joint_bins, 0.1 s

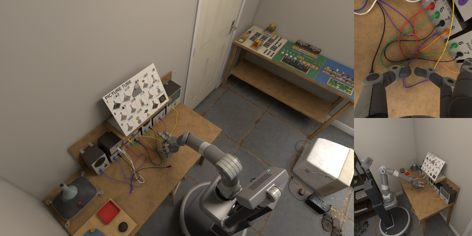R joints -74 15 -84 130 56 40 -35, 573 44 88, 51 24 -83, 75 -59 29, 6, tips 0 -16 157, 30 123 159, 0 13 160, -30 125 157. Torso joints 532. Camera 117 593 1460, 33 -49 -81, -77 -63 7

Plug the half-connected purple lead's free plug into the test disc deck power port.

145 131 138 127 126 142 112 10 128 128 128 128 128 128 128 128 128 128 128 128 128
